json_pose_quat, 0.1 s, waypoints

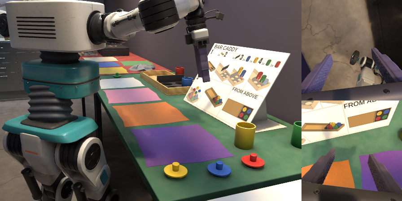R 170 -531 173, 8 -19 -98, -92 -39 0, 76. L 330 419 226, -1 -1 -100, 57 -82 0, 90. Base. Camera -775 -716 361, 89 37 -29, 38 -92 1
{"right": {"position": [0.170, -0.531, 0.173], "rotation": [0.055, 0.830, -0.548, 0.087], "gripper": 0.076}, "left": {"position": [0.330, 0.419, 0.226], "rotation": [0.003, 0.954, 0.299, -0.004], "gripper": 0.090}, "base": [0.000, 0.000, 0.000]}

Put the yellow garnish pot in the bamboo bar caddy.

{"right": {"position": [0.148, -0.549, 0.172], "rotation": [0.062, 0.812, -0.574, 0.086]}, "left": {"rotation": [0.003, 0.955, 0.295, -0.005]}, "base": [0.000, 0.000, 0.001]}
